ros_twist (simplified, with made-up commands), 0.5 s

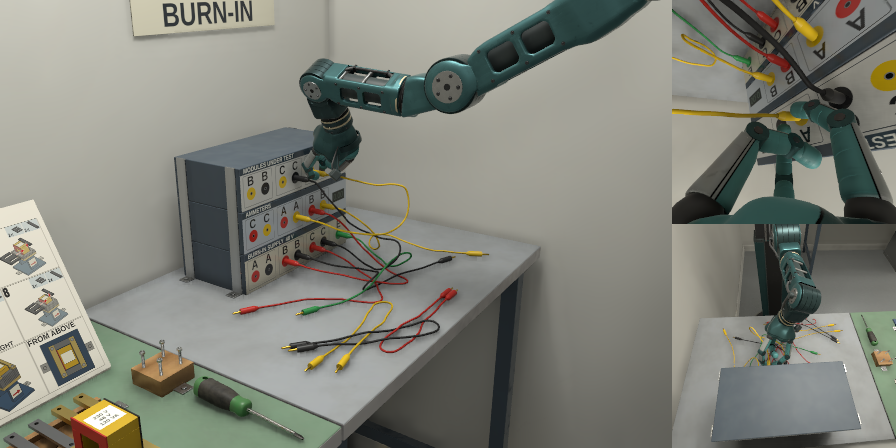R 699 -41 1063, 56 -35 -75, 83 23 51, 28, tips 0 30 106, 15 9 152, -18 10 152. Base. Camera -129 1079 1441, 55 -77 -34, -82 -58 -1

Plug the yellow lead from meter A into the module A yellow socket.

twist: {linear: {x: -0.024, y: -0.004, z: -0.008}, angular: {x: 0.01, y: -0.18, z: 0.11}}
gripper: {position: 0.029}
thumb: {thumb_x: 0.000, thumb_y: 0.000, thumb_z: 0.000}
index: {index_x: 0.000, index_y: 0.000, index_z: 0.000}
middle: {middle_x: 0.000, middle_y: 0.000, middle_z: 0.000}
cmd_vel: {linear: {x: 0.000, y: 0.000}, angular: {z: 0.000}}
